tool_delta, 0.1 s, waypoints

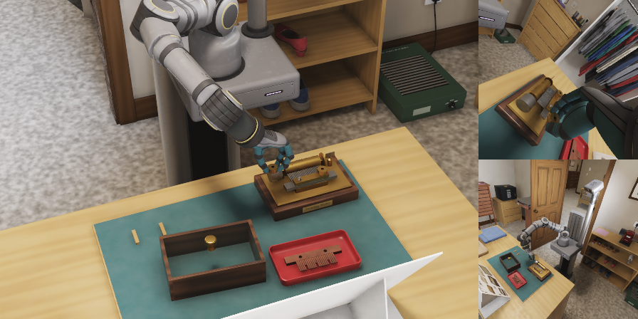R 33 1088 1256, 0 100 0, 94 0 34, 15, tips 13 26 104, 21 53 105, 5 53 105. Base. Camera 1221, -2 65 76, 100 3 0

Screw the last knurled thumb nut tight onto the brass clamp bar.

R499551516500500453485t500504498i499498499m500497499 B500500500
